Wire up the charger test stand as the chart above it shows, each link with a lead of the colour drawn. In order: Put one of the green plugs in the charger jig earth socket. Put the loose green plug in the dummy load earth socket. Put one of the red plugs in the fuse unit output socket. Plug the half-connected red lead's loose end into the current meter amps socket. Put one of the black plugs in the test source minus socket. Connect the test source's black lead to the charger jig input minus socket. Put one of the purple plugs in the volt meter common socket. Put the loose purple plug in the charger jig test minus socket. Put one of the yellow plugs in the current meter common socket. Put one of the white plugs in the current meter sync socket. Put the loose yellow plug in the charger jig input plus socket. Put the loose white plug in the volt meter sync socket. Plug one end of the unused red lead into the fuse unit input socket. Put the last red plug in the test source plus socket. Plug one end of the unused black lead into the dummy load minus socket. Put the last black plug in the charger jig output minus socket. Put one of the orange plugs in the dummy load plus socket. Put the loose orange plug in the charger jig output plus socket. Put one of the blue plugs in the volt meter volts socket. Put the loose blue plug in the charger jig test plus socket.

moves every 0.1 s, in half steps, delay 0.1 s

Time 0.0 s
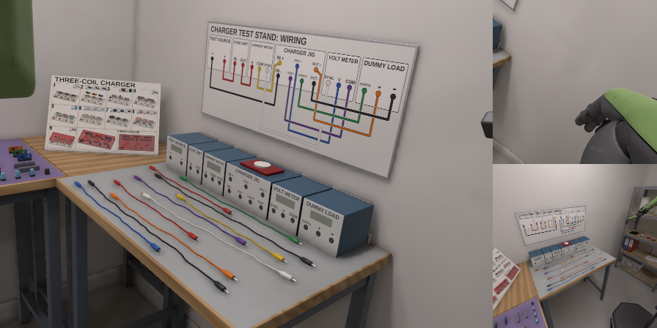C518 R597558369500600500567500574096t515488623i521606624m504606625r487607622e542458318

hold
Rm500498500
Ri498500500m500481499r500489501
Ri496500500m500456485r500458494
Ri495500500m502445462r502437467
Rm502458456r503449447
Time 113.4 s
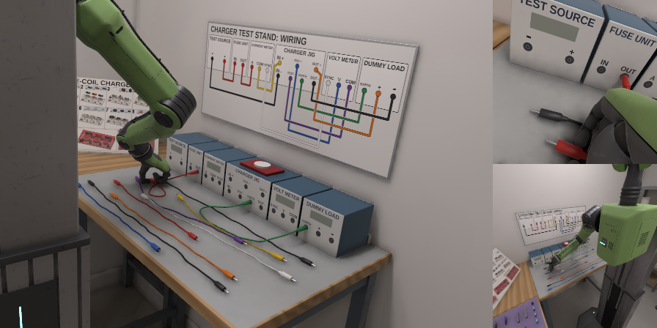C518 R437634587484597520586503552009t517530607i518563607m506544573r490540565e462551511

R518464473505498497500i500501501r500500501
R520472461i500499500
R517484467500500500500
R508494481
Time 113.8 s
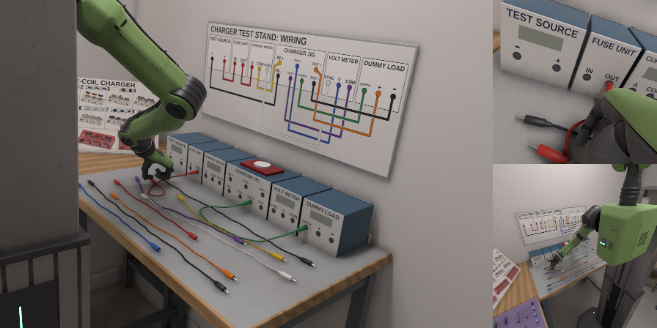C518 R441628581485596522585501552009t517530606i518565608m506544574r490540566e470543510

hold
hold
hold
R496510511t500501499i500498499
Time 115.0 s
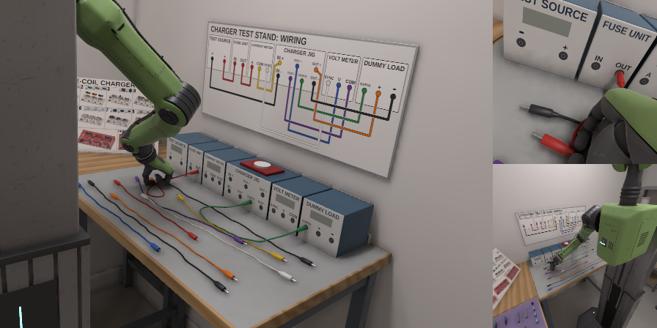C518 R440635584483596520584504553000t518537604i519559606m506543572r490540564e464550510

Rt499493504m500500501
Rt499498504i500498502
Rt499500503i500496501m500500501
Rt499500502
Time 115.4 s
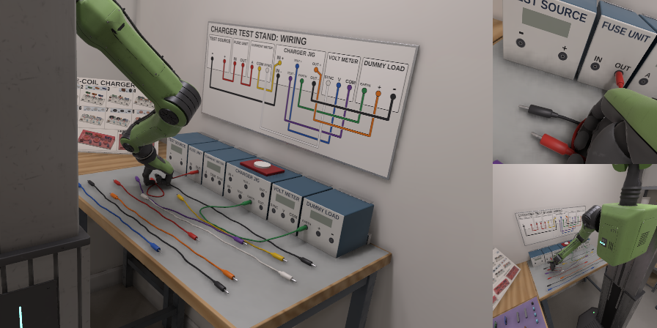C518 R440635584483596520584504553000t518536605i518560608m506543574r490540566e465550510

Rt499501501i500494499
hold
Rt500501502i501494500
Rt500498501i501498499
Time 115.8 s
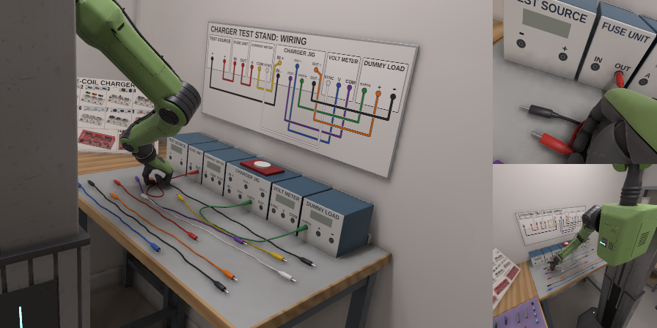C518 R440635584483596520584504553000t518538605i518557608m506543574r490540566e465550510

Rt500502499i501495497m500500499r500500498
R502506502t500505498i501493495m500500497r500500497
Rt500506498i501492496
R502500500m500500497r500500497
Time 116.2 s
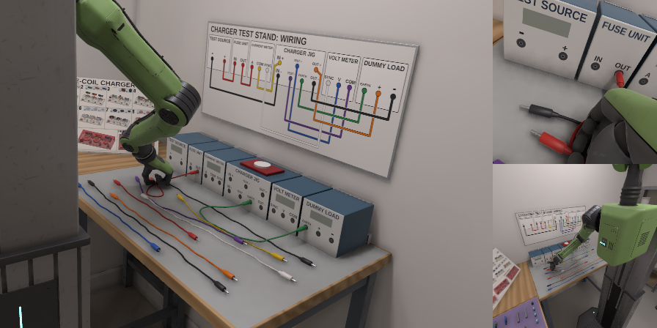C518 R440635584482596520584504553000t518538604i519554607m506543572r490541564e465550510

R502484500502502498500m500500497r500500497
R502466500505508497500m500500497
R497454504505520495500m500500497r500500497
R492454509508532493500t500502500i501496498m500500497
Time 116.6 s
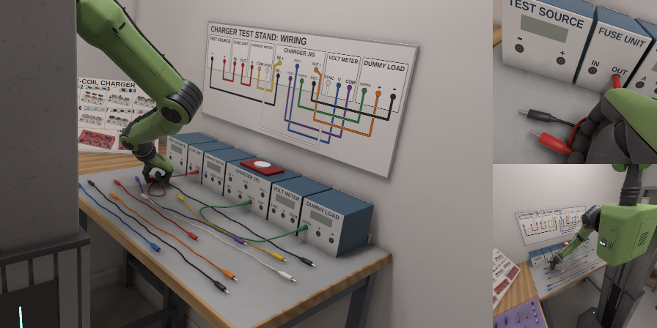C518 R440631584485596523586502550000t518539605i519554608m506543568r490541561e466547511

R487456512508542493500m500500497r500501497
R487460512506546493500m500501498
R490468508503542495500r500501499
R493474505503532495500m500501499r500501499
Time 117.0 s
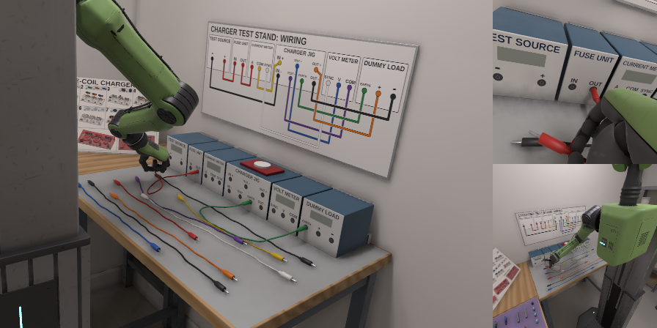C518 R438622587497595530597496523000t518539605i519554608m506544565r490541558e460552515

R498486500501520496500r500501500
hold
R500498500m500500501
hold
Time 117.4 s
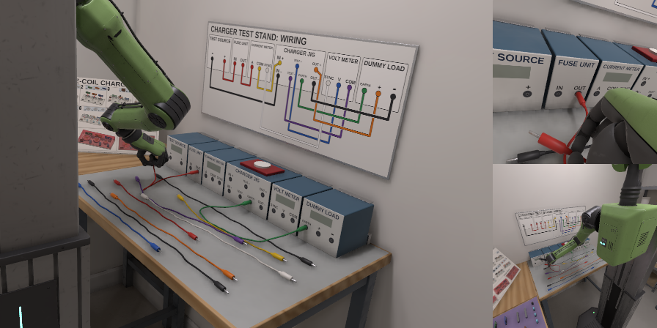C518 R438620587502595530599494511000t518539605i519554608m506545564r490542558e457554516

Ri500497498
Rt499500500i500499499m500499502r500499502
Rt500496501i500505499m500500502r500499505
Rt500493502i499508499m500498505r500499505
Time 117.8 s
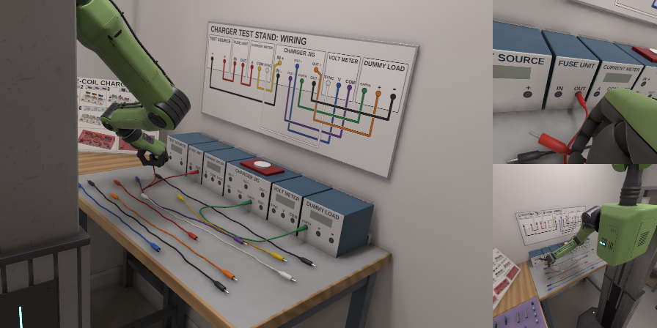C518 R438619587502595530599494511000t518538605i519555608m507544567r490542560e457554516

Rt500494501i499508500m500498505r500499506
Rm500500506
R498498498r500499503
R487486485m500501502
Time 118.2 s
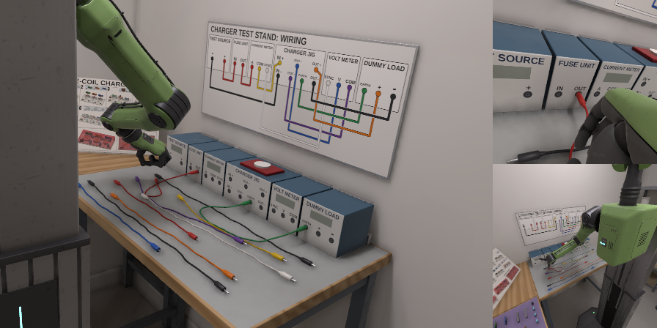C518 R438619587502595530599494511006t518532606i518562608m507543573r490540566e458554516

R477474473m500500501
R480480477500502500500
R492492490
hold
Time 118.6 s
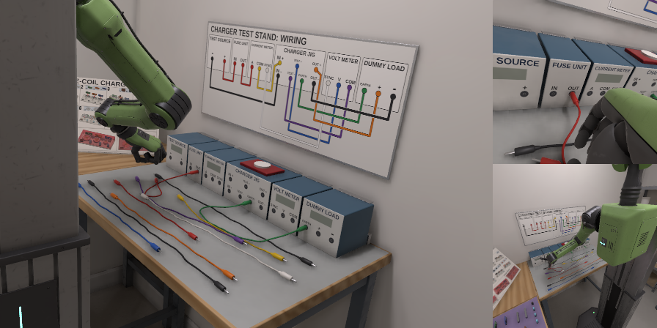C518 R435616583502595530599495511006t518532606i518563608m507543574r490540566e458554515

hold
R511512496500492502500
R524522493502486502500
R532528492503482505500
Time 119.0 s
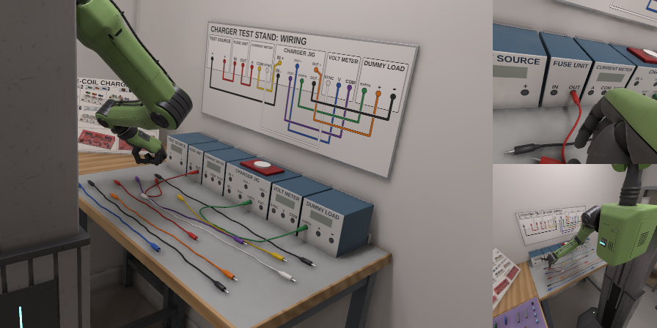C518 R437618583500595531599495515006t518532606i518563608m507543574r490540566e461552514

R530528492503480505500
R526526493501482504500
R519520496499486504500
R511510498500492502500
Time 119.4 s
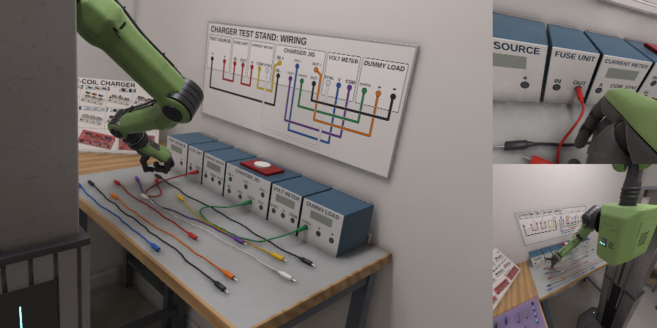C518 R442623582493595531596498527006t518532606i518563608m507543574r490540566e467547511

hold
hold
hold
R498510510498502500500t500497500i500503500
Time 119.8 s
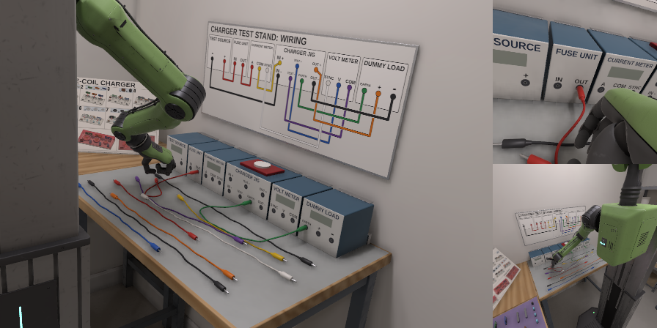C518 R443624581493595531596498529006t518532606i518563608m507543574r490540566e467546511

R498520520494502499500
R494530527492502498500
R490534529492500498500
R489534522492500500500
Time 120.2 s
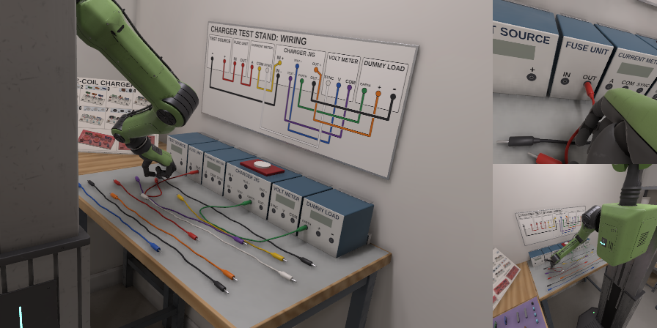C518 R442629586494596527596498528010t518529606i518565608m507543574r490540566e461553513

R493530515494500501500
R496524507496500501500
R497518504498500502500
R498512500
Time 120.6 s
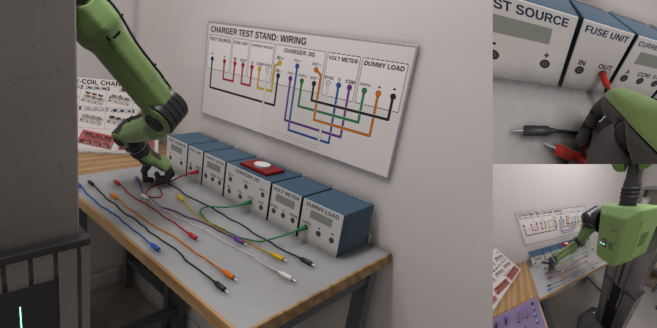C518 R441634588493597523596500528011t518529606i518566608m507543574r490540566e456556514

hold
Ri499499500
hold
R500504500t500504500i500496500
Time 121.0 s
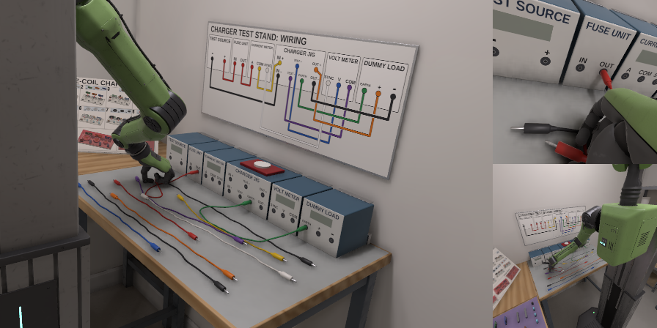C518 R440635588493597523596500528011t518529606i517566607m507543574r490540566e456556514

Rt500505500i501495500
hold
Ri501495500
Ri500495500
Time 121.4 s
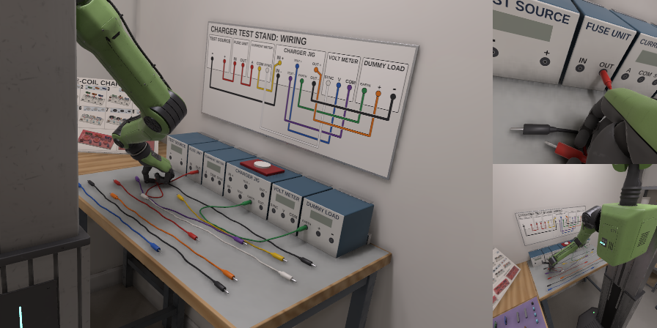C518 R441635588493597523596500528004t518534606i518563608m507543574r490540566e456556514

Rt500501500i500495500
Rt500502500i500495500
Rt500503500i501494500
Rt500498500i501497500
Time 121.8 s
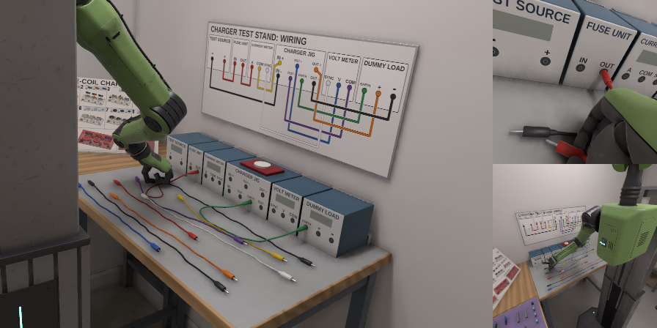C518 R441635588493597523596500528001t518535607i518559609m507543574r490540566e456556514

Rt500501499i501496498r500500499
Rt501505497i501493496m500500497r500500497
Rt501509496i501492495
R498498500m500500497r500500497
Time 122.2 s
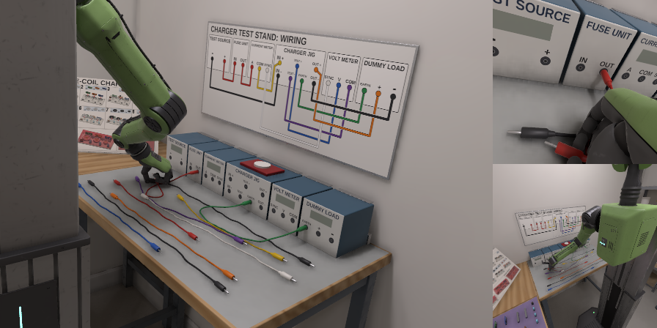C518 R441635588493597523596500528000t518535606i518557608m507543572r490540564e456557514

R498484498502502498500m500500497r500500497
R499468496503506495500m500500497
R498456498504518493500m500500497r500500497
R493454503502528490500t500505498i501494498m500500497r500501497
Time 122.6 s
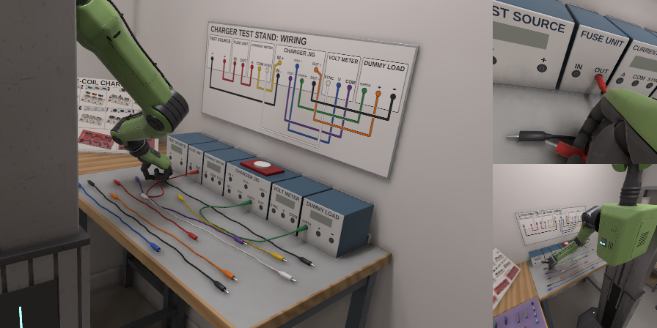C518 R441629588497597525597497522000t518536606i518557608m507543568r490540561e457555514

R491454506502538490500t500504498i501495498m500500497
R491458506500542490500t500503498i501496498m500500497r500501498
R493464503500538492500t501504498i501495497m500501498r500501498
R494472499499530494500t501503499i501496498m500501498
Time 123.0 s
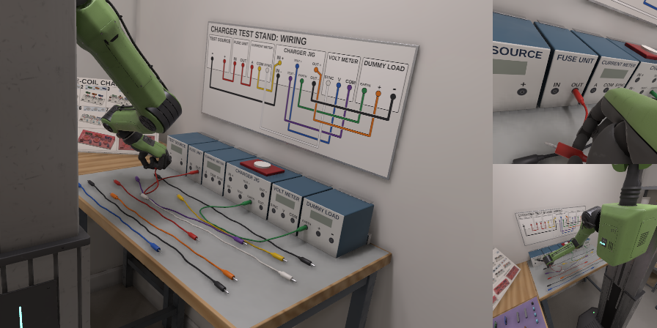C518 R439621589510596525599491496000t517535606i519557608m507544565r490541557e450558520

R496484497499518496500m500501499r500501499
Rr500501500
Rm500500501r500500501
Rt500504498
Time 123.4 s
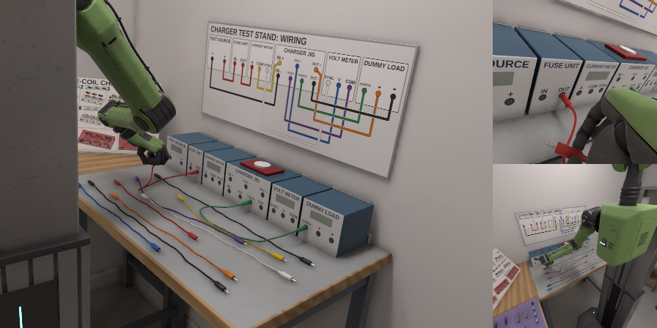C518 R439619589514596523599489488001t518535606i519557608m507544564r490542557e448559522

hold
R499500496502504500500
R499500487508510502500
R496502479514518503500
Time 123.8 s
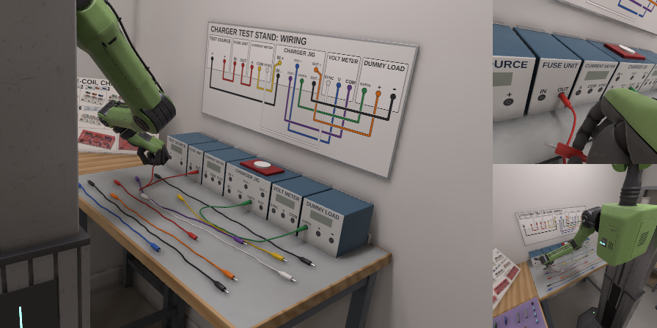C518 R439619588514596525598489484001t517535606i519557608m507544565r490542558e448559521

R497502475518522504500
R496502479514520503500
R499500487508510502500
R499500496
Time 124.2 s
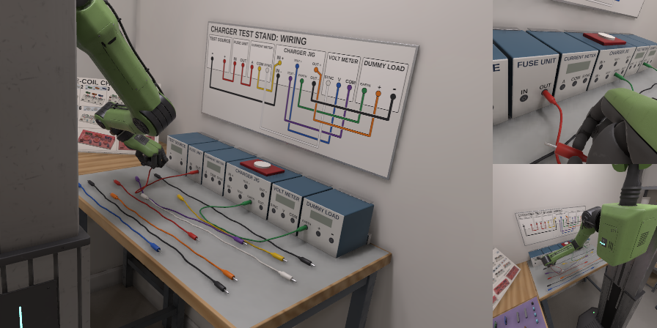C518 R438619584516593532596493472001t517535606i519557608m507544565r490542558e448560519

hold
hold
B504500502
B515500506
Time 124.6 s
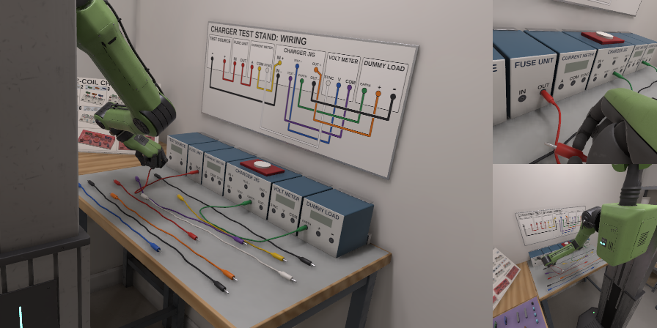C518 R438619584516593532596494472001t517535606i519557608m507544565r490542558e448560519

R498500502 B531500514
B544501521
B548501524
B540501519
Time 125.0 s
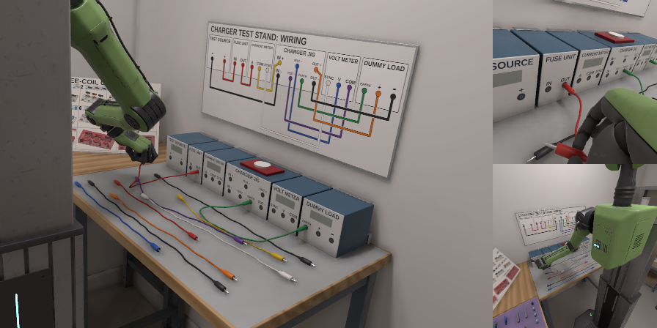C518 R422619598514593533597494476001t517535606i519557608m507544565r490542558e435560533

B525501512
B508500501
B500500485
B498500467
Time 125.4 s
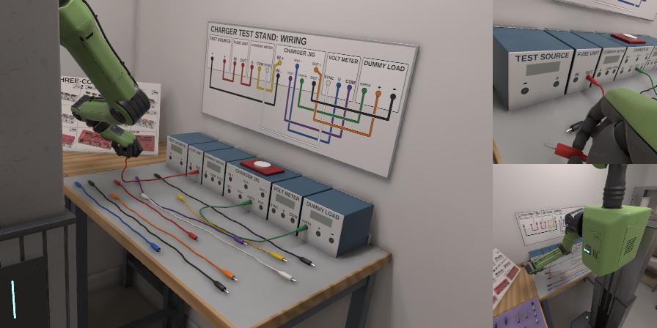C518 R416619603514593533597493477001t517535606i519557608m507544565r490542558e430560538

B500500451
R497502504 B500500440
R500502500 B500500431
B500500425
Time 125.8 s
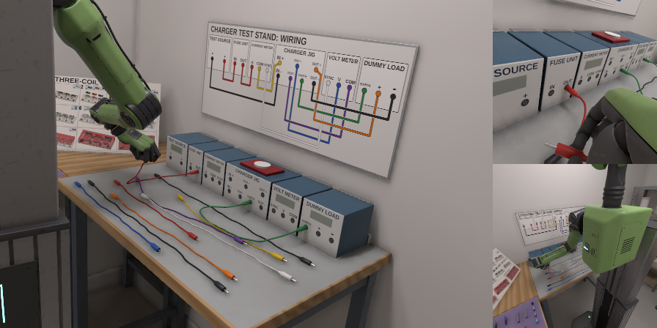C518 R437619594519593530592493462001t517535606i519557608m507544565r490542558e441560528

B500500423
R500500498500502500500 B500500426
B500500432
B500500440
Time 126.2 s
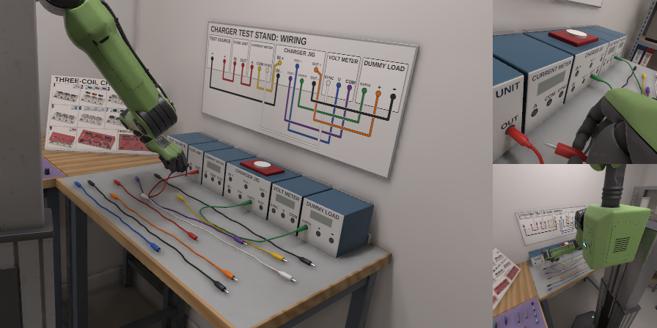C518 R463620576525593525582493443001t517535606i519557608m507544565r490542558e452560511

B499500452
R500498500 B499500467
B500500484
R498498502
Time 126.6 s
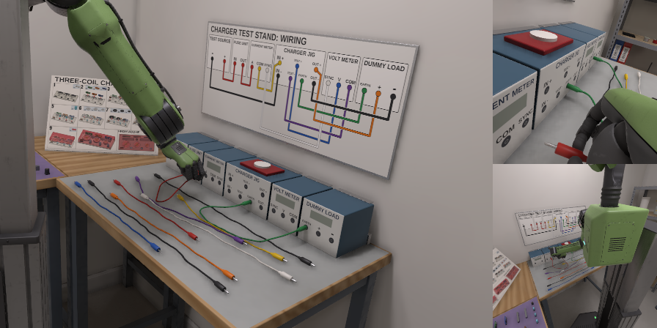C518 R474620566528593523575493435001t517535606i519557608m507544565r490542558e456560503

R497498505500498500500
hold
hold
hold
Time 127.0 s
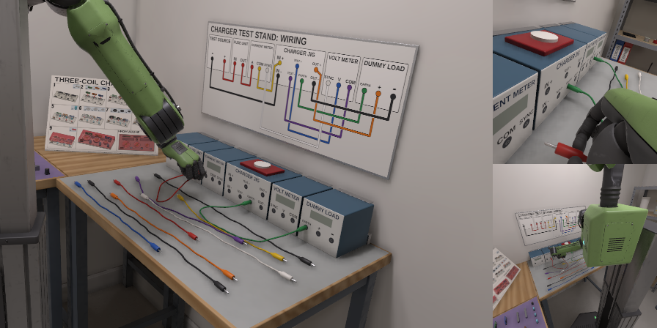C518 R474619567527593523576494435001t517535606i519557608m507544565r490542558e456560503

R497496522498510502500
R493496545493520503500
R481508561492524509500t502504498
R476522558491520512500i500497499
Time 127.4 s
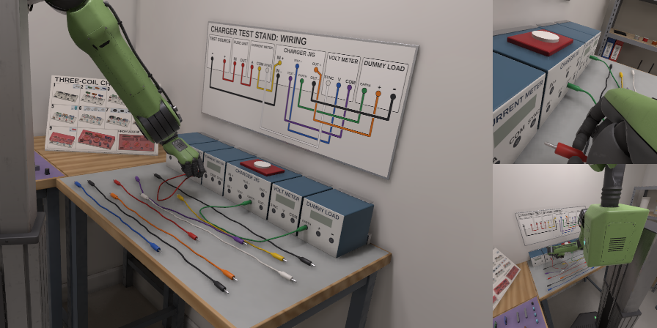C518 R472620574527595517569493428001t517535606i519557608m507544565r490542558e450562513

R485528544491514512500
R500524529492510509500t500505498i500496498
R512518519495506505500t500504498i500497498
R513512515497504504500
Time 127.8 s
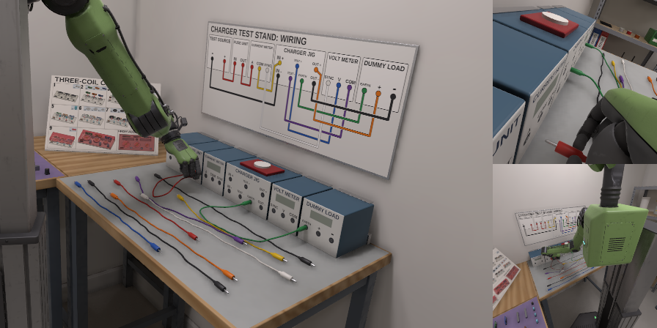C518 R471625581521597509563494423001t518535606i518557608m507544565r490542558e443562525

R508506510
R504502503i501496498
hold
hold
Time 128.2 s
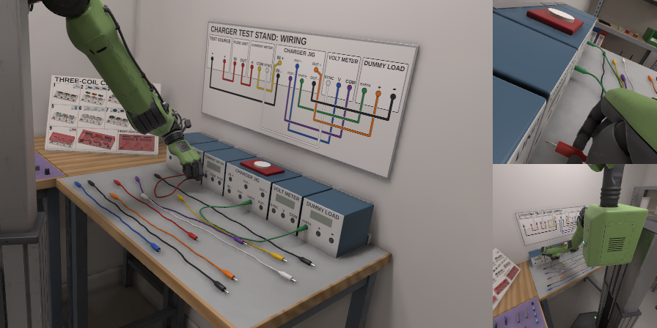C518 R472626582521597509562494422001t518535606i519557608m507544565r490542558e443561527

hold
R504502503504494501500
R507502506506490499500
R509502506
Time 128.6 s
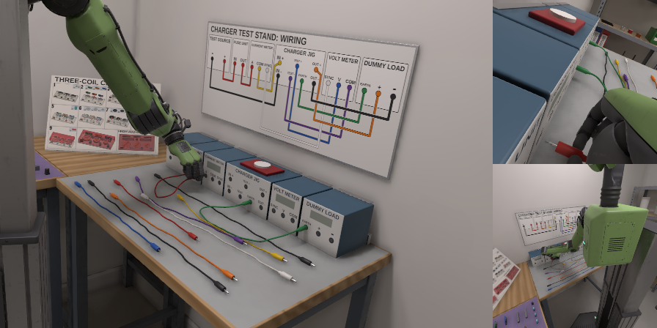C518 R473626582520597512565495424001t518535606i519557608m507544565r490542558e444562525

R509500506502496500500
R507500508
R505500505
hold
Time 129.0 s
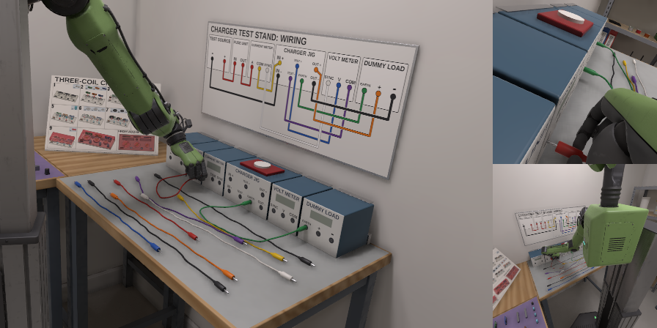C518 R474626584520597513566496425001t518535606i519557608m507544565r490542558e444561526

hold
Ri501495498
Rt500503499i500496498
R502500502t501504498i501495497m500500501
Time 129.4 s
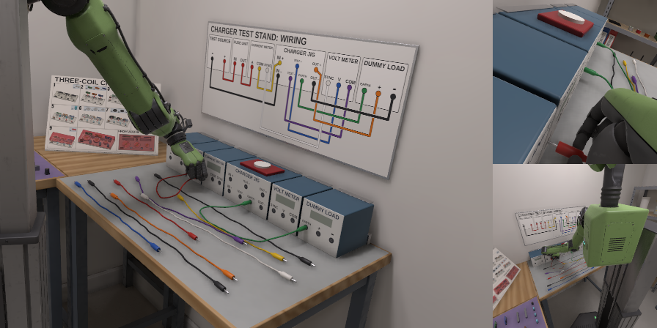C518 R474626584520597513566496425001t518535606i519557608m507544565r490542558e444561526

R505500507t501508496i502491495r500500501
R510498510t502512494i503488493m499500500r500501500
R513498515t502515492i503486491m500500499r500501499
R517498518502500500500t503516491i502484489m500501498
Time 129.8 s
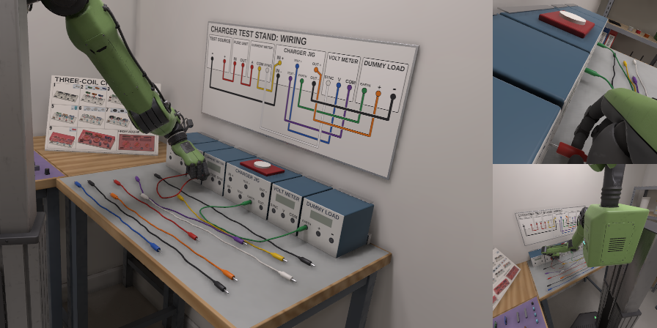C518 R476626584520597513566496425000t517536605i521557608m506544565r490543558e444560527

R516498520t504518489i502482487r500500498
R520496523t505520488i504480487
R522496523t506522486i505478485m500500499
R521496525i505478484
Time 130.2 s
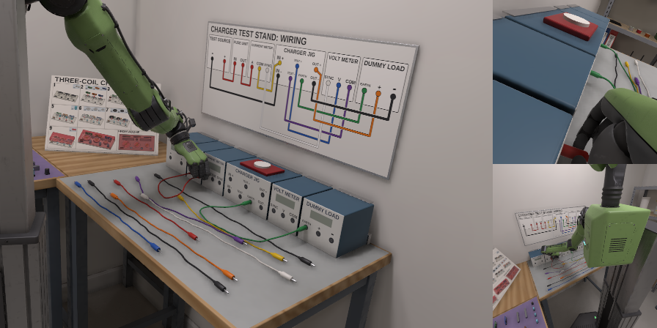C518 R477625586520597513566496425000t513537605i519556608m506545563r490543556e444559529

hold
hold
R510498512
R505500507
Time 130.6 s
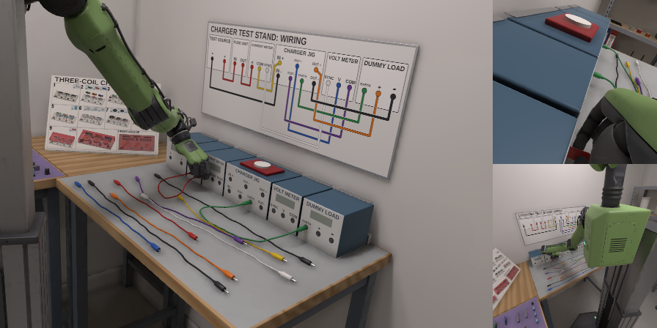C518 R477625586520597513566497425000t512537605i519556608m507545563r490543556e444559529

R503502507
hold
hold
R502502502500500500500
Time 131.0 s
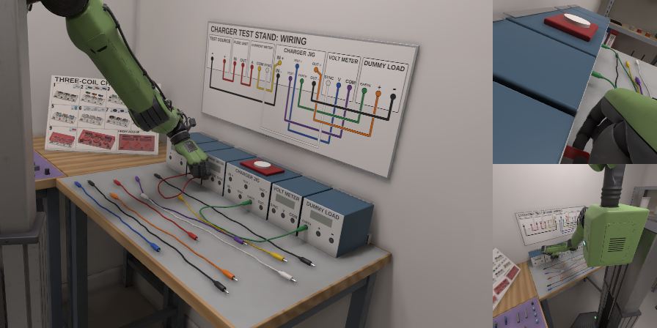C518 R477626586520597513566497425000t513537605i519556608m506545563r490543556e444560529

hold
hold
hold
R500500500
hold
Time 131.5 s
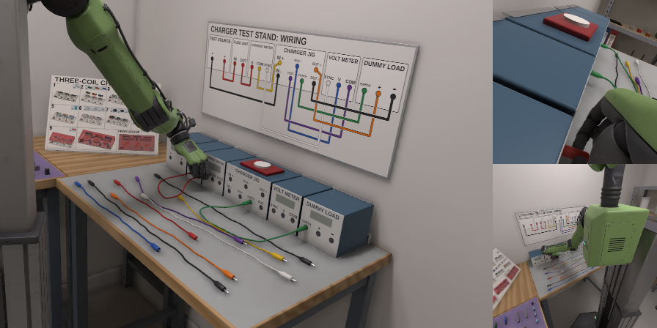C518 R477626586521597514566497425000t513537605i519556608m506545563r490543556e445560528

hold
hold
R500500500500500500500
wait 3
Rt505518488i504482487
Rt502507496i501492496
Rt500499500i500501500
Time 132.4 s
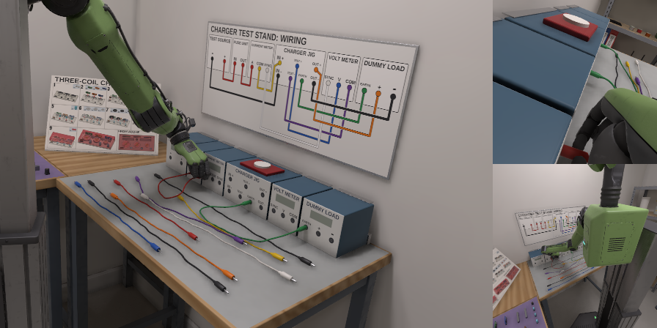C518 R477626585521597514566496425000t513536605i519556608m507545563r490543556e445560528

Rt500498500i500502500
Rt501497500i500503500
Rt501496501i500503499
hold
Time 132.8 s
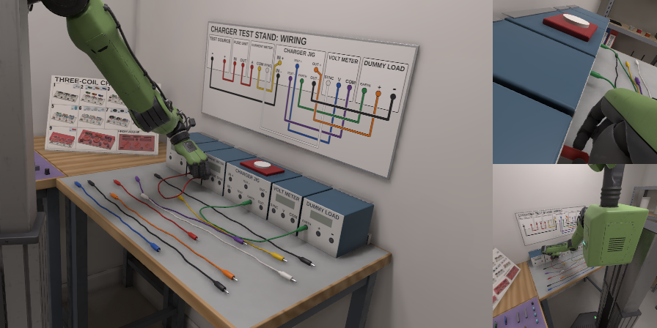C518 R477626585521597514566496425004t513533605i518559608m506545563r490543556e445560528

Rt500497500i500502500
R498498500
R487484493498500500500t500497500
R477468483496500497500
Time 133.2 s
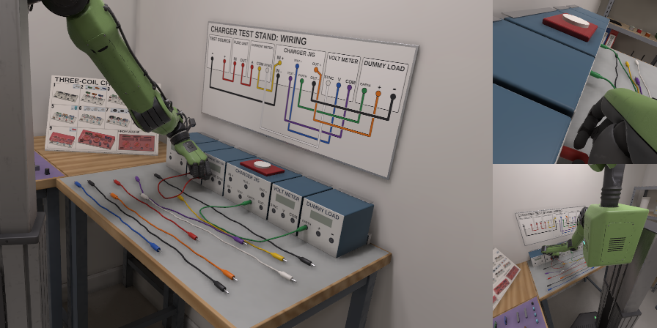C518 R476625585521597513566496425007t513532605i518561608m506545563r490543556e445560527

R470464475497502495500t501499501i500501500m500499502r500499502
R473472474501502494500t502501501m500499505r500499505
R481486484t503502501m500498507r500499505
R493496492t503501500m500499507r500499506
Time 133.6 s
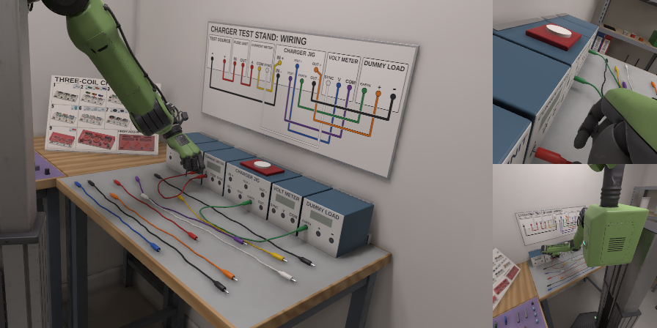C518 R471619581524596513565494425007t515531606i518562608m507544567r490542560e446562522

Ri499500500m500500506r500499505
Rt501500500r500499504
R500502500m500500503r500499503
R506514501500496502500
